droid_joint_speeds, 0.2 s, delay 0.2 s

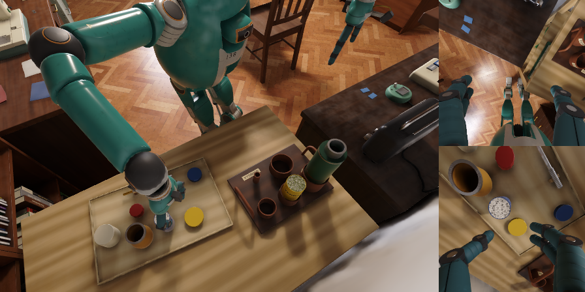R joints 67 111 -77 90 111 -67 -121, 359 -604 133, 1 1 -100, -42 91 0, 60, tips 0 -39 145, 12 38 147, -12 38 147. L joints 110 48 -68 89 -77 100 -23, 490 81 292, 0 -1 -100, 0 -100 1, 126, tips 0 75 145, 12 -74 147, -12 -74 147. Torso joints 458. Base. Camera 588 -661 742, -35 41 -84, 79 61 -3

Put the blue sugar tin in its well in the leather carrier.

[-0.06, 0.06, -0.07, -0.06, 0.10, 0.07, -0.17, 0.52, 0.000, 0.000, 0.000, 0.000, 0.000, 0.000, 0.000, 0.000, 0.000, 0.00, 0.00, 0.00, 0.00, 0.00, 0.00, 0.00, 0.00, 0.000, 0.000, 0.000, 0.000, 0.000, 0.000, 0.000, 0.000, 0.000, 0.000, 0.000, 0.000, 0.00]
